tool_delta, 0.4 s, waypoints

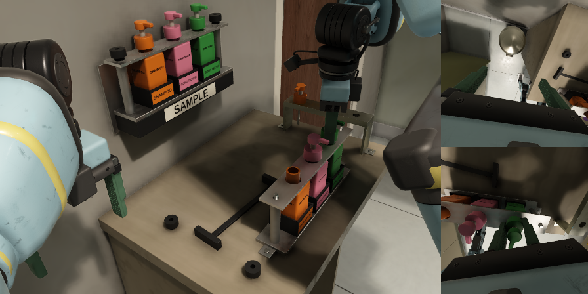R 197 378 630, 0 100 0, 28 0 96, 33. L -195 330 330, 0 100 0, 61 0 79, 110. Base. Camera 1309, -3 54 84, 100 6 0

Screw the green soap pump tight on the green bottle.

R500500501500500595495 L500500500 B500500500
